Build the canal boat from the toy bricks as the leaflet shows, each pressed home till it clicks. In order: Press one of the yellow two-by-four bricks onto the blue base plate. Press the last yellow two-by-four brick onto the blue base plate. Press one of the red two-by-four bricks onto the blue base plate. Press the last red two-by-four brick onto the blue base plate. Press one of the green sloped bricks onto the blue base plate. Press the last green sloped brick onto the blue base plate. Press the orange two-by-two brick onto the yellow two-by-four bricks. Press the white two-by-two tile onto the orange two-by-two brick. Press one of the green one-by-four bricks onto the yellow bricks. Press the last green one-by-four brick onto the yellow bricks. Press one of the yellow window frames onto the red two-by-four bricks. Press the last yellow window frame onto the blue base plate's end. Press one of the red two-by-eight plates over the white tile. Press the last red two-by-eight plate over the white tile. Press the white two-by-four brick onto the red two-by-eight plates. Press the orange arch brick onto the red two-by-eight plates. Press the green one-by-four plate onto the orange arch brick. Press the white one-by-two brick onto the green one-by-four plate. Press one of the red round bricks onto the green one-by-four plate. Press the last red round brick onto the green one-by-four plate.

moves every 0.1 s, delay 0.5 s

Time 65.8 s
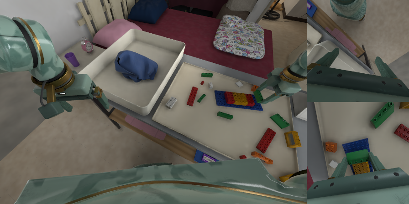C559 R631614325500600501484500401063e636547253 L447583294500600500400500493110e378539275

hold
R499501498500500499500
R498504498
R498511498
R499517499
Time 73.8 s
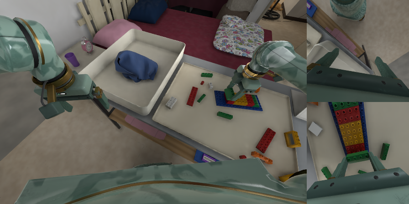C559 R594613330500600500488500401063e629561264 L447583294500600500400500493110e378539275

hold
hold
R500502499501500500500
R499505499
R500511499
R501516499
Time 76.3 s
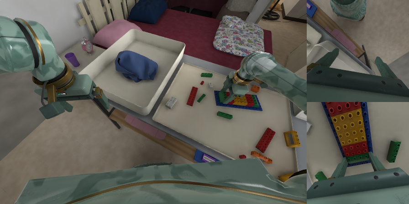C559 R593623331501600501485501401063e626567266 L447583294500600500400500493110e378540275

R499500499500500501510
hold
hold
R501499500
hold
hold
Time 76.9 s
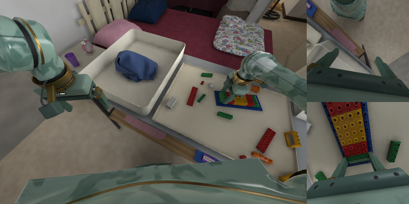C559 R593623330501600501485501401065e626567265 L447583294500600500400500493110e378539275

hold
R500485500
R504472501500502500500
R521474506500506499500
R538485511499510500475
R549494515499513500500
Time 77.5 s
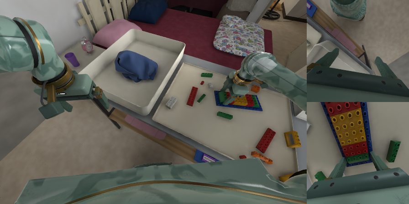C559 R593623330500600501485501401073e626567265 L447583294500600500400500493110e378539275

R551499515500513500500
R551501515501513500500
R551501515501513499500e496504506
R551501515500513499500
R549502515500512499500
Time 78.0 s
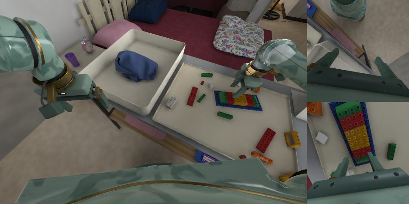C559 R603614334500600500475500403048e628561265 L447583294500600500400500493110e378540275

R543504513500511499500
R534507510501509499500
R522511506501506499500
R511512503500504499500
R504508502
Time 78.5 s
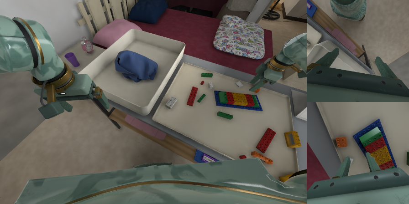C559 R630614341499600500453500412048e627561268 L447583294500600500400500493110e378539275

hold
hold
hold
hold
R500508499
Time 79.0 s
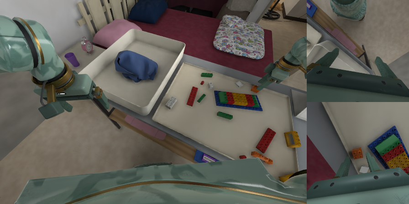C559 R643619345499600500442499419048e622562275 L447583294500600500400500493110e378539275

R500515498
R500514499
R500507500
R500503500
hold
hold
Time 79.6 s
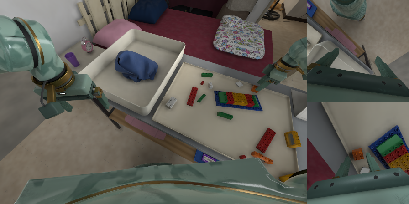C559 R643621345500600500442500419048e622563276 L447583294500600500400500493110e378539275

R500499499500500500474
hold
hold
hold
hold
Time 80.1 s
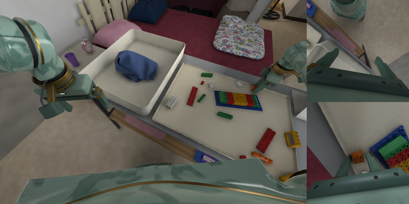C559 R643625345500600500442500419048e621565276 L447583294500600500400500493110e378539275

hold
R499486499501497500500
R496473498501494500500
R486467492500490500500
R474470485499487500500
R464481479499485500500
R458491475499485501500
R457498475499486502500
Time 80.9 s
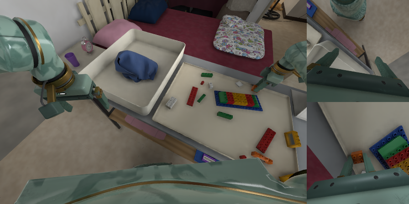C559 R643623345500600500443500418031e622564275 L447583294500600500400500493110e378539275

R459500476499486502500
R464503479499488501500
R471505483500490501500
R481508489500493501500
R490510494500495501500
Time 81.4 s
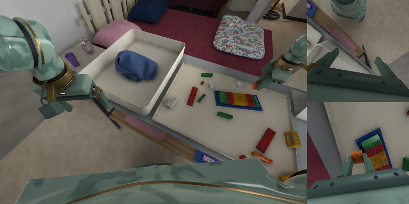C559 R629610337502600501463501407031e630558264 L447583294500600500400500493110e378539275

hold
R499503499500499500500
R500500500
hold
hold
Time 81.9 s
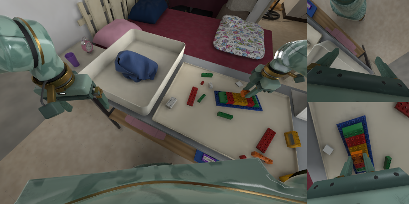C559 R613612328500600501482501402031e633555258 L447583294500600500400500493110e378539275

hold
R500504500
R500508500
R500508499
R500504499
hold
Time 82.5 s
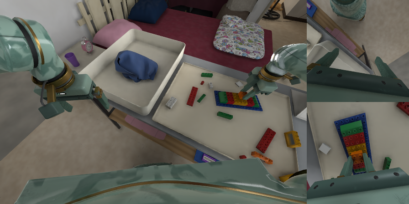C559 R612614327500600500485500401031e633556258 L447583294500600500400500493110e378539275

R500500500
hold
hold
hold
R500503500
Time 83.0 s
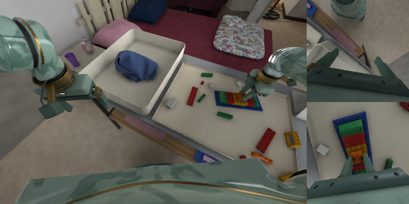C559 R612617327500600500485500401031e632557258 L447583294500600500400500493110e378539275

R500506500
R500509500
R500512500
R500510499
R500509499
R500505499
R500501499
R500500499
hold
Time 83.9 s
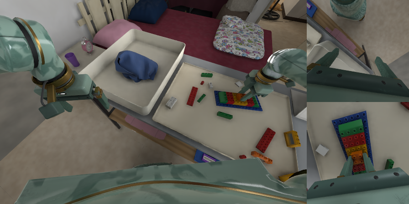C559 R612618328500600501485501401031e632558258 L447583294500600500400500493110e378540275

hold
R500499500500500500510
hold
hold
R500500499
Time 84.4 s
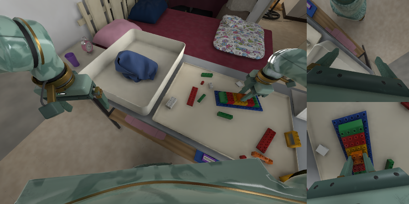C559 R612618327500600501485501401031e632558258 L447583294500600500400500493110e378539275

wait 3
R500486500
R501475503500498500500
R507475516500491500500
R514484531500484500500
R519493542500480500500
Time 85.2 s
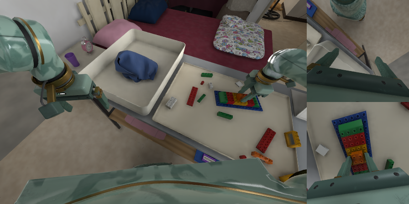C559 R612618327500600501485501401041e632558258 L447583294500600500400500493110e378539275

R520501544500480500500
R519509541500480500500
R516516536500480499500
R511523525500483499500
R506526514501486499500
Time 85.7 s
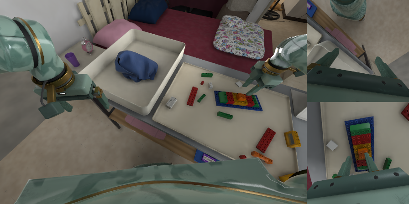C559 R615609334500600501497501400041e630558263 L447583294500600500400500493110e378539275

R504523506501490499500
R502517502501493499500
R501509500
hold
hold
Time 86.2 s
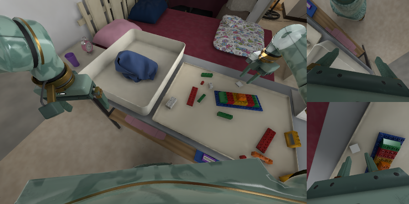C559 R624615353499600499531500405041e617566281 L447583294500600500400500493110e378539275

hold
hold
R500506499
R501511499
R501511499
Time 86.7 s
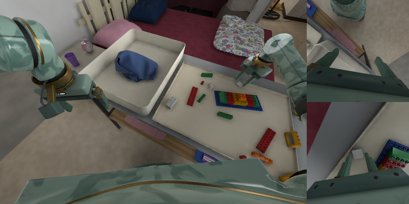C559 R625622355500600500541500409041e614568283 L447583294500600500400500493110e378539275

R500506500
hold
hold
R500500500500500500481
hold
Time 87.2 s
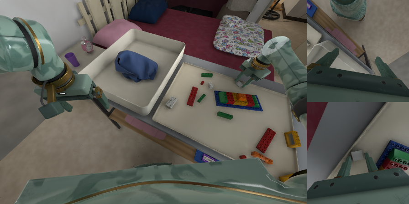C559 R625625354500600500541500409041e613569283 L447583294500600500400500493110e378539275

hold
hold
hold
R500499499
hold
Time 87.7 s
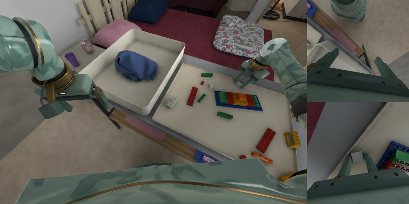C559 R625627354500600500541500409031e613570283 L447583294500600500400500493110e378539275

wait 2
R500487500
R499473499500503500500
R496462493500510500500
R492461485500516500500
R487469473500520500500
R482481463499520501500
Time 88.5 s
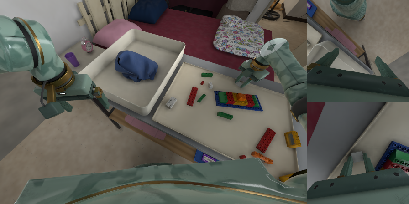C559 R625626354500600500541500409031e613570283 L447583294500600500400500493110e378539275

R480492458499520501500
R480499459499519501500
R481503464499516501500
R485505471499513501500
R490508481499510501500
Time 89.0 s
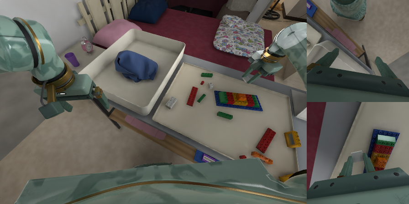C559 R621609347501600501518501402031e621564276 L447583294500600500400500493110e378539275

R495510489499507501500
R498507495
hold
hold
hold
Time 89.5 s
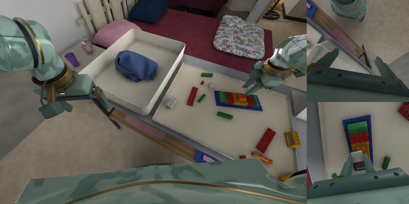C559 R612609329501600501489501401031e632557260 L447583294500600500400500493110e378539275

R500500500
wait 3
R501504500501501501500
R501508500501501502500
R501507500
R500504499
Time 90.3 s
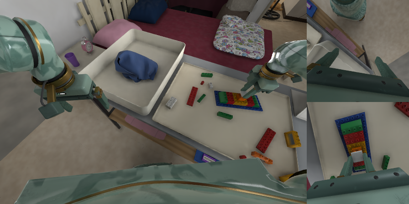C559 R611612328500600500485500401031e632556258 L447583294500600500400500493110e378539275

hold
hold
hold
hold
hold
hold
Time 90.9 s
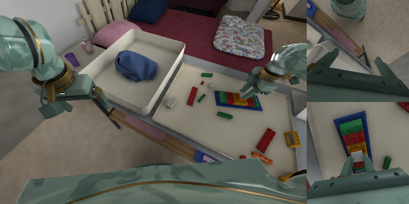C559 R611614328498600501484501401031e633557258 L447583294500600500400500493110e378539275

hold
R500504499
R500508499
R500511499
R500514499
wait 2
R500504499
R500499499
R500498499
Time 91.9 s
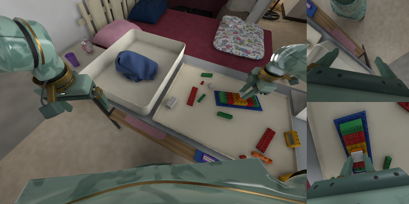C559 R611615328499600501484501401031e633557258 L447583294500600500400500493110e378540275

hold
hold
hold
R500499500500500500510
hold
hold
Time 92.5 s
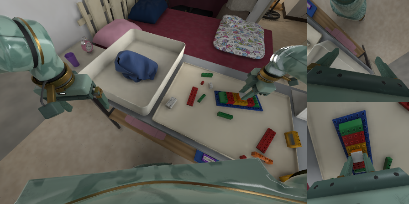C559 R611616327498600501484500401031e632557257 L447583294500600500400500493110e378539275

hold
hold
hold
R500484500
R498470499500498500500
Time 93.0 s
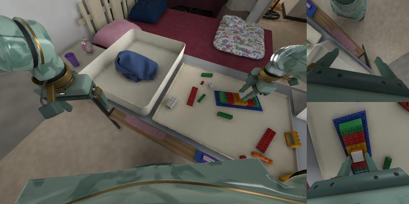C559 R611615327498600501484500401041e632557258 L447583294500600500400500493110e378539275

R491470492500487500500
R483479483500475500539
R477490477500468500500
R473498474500465500500
R472502473499464500500
R472504473499464500500
R473509474500464500500
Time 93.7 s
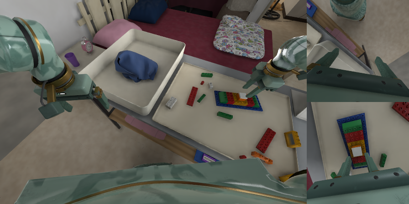C559 R609606325499600501497501400041e634551256 L447583294500600500400500493110e378539275

R475515475500464500500e500507495
R481522481500466500500e498514497
R487527488500468500500
R493525494500475500500
R497519497500483501500
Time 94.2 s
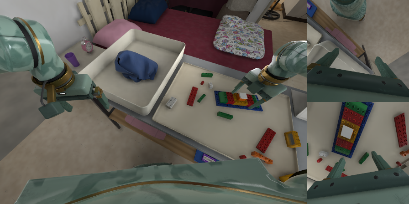C559 R596605314500600500551500414080e636547253 L447583294500600500400500493110e378539275

R499510498500491501500
R500503499500497500500
R500500500
hold
hold
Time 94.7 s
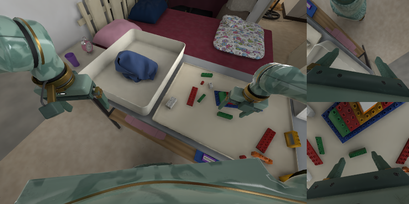C559 R587616305501600500590500457080e635554251 L447583294500600500400500493110e378539275

hold
R500508500
R500516500
R500515500
R500508500
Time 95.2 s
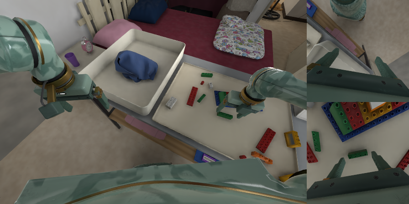C559 R587619305500600500593500464080e635555251 L447583294500600500400500493110e378539275

hold
hold
hold
R500500499500500500474
hold
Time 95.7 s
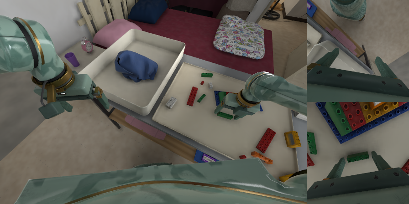C559 R587624305500600500593500464080e634558251 L447583294500600500400500493110e378539275

hold
hold
hold
hold
R501484501500499500500
R503468503500497500500
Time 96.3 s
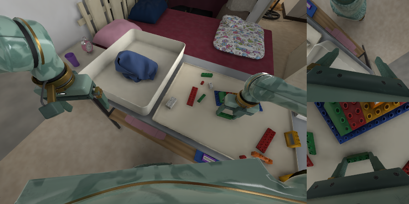C559 R587625305500600500593500464063e634559251 L447583294500600500400500493110e378539275

R512459508500494500500
R523460515500492500500
R534473523500492500500
R540488527500492500500
R539498526500493500500
R533503522500494500500
R522508515501495499500
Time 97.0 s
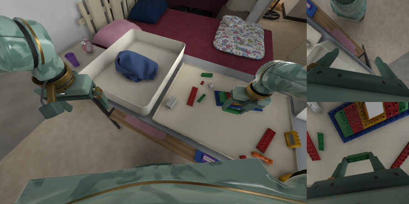C559 R590612308500600500595500470063e635552251 L447583294500600500400500493110e378539275

R513511508501497499500
R505509503
hold
hold
hold
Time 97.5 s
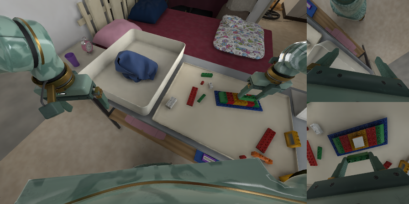C559 R609608320499600500598501482063e636549252 L447583294500600500400500493110e378540275

hold
R500501500499500500500
R500504500
R500508500
R500511499
R500512499
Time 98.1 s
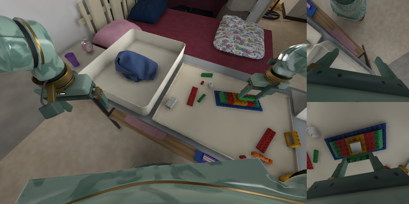C559 R611610321500600500599500484063e635552253 L447583294500600500400500493110e378539275

R500512500
R500508500
R500504500
R500501500
hold
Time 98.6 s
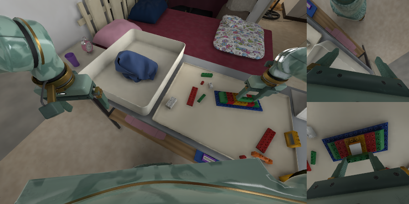C559 R611614321500600499599500484063e634554253 L447583294500600500400500493110e378539275

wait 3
R500503500
R500506500
R500509500e498508499
R500511499e498509498
R500509499
hold
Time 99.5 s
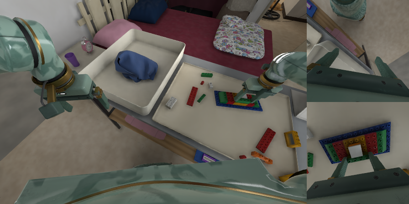C559 R611617322500600499599500484063e634556253 L447583294500600500400500493110e378539275

R500504500
R500500499
R500499499
hold
hold
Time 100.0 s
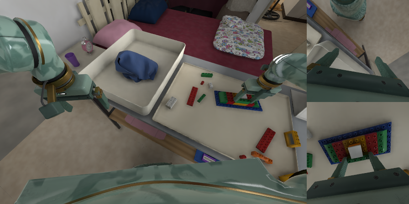C559 R611618322500600500599500484063e634558254 L447583294500600500400500493110e378540275

R500499500500500500510
hold
hold
hold
hold
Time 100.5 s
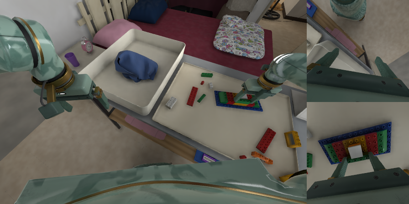C559 R611618321500600500599500484063e634557253 L447583294500600500400500493110e378539275

hold
R500486500
R499473503
R490474517500499500500
R480485532500499501507
R474494543500499500500
R473498545500499500500
R473500545500498500500
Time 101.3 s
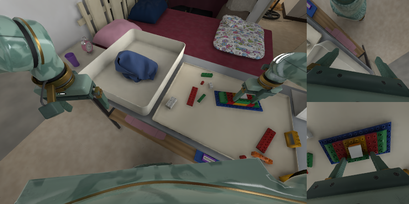C559 R611616321500600499599500484073e634556253 L447583294500600500400500493110e378539275

R473501544
R473502545501499499500
R473502545501499499500
R474504543501498500500
R476507540
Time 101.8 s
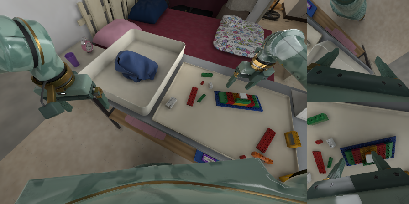C559 R600608340499600499599500486080e621566275 L447583294500600500400500493110e378539275

R481514532502499499500
R487520522
R494521511
R498517504
R500511501
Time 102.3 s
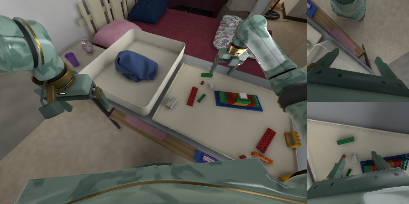C559 R588609361500600499599500489080e604568292 L447583294500600500400500493110e378539275

hold
hold
R501500499
hold
hold
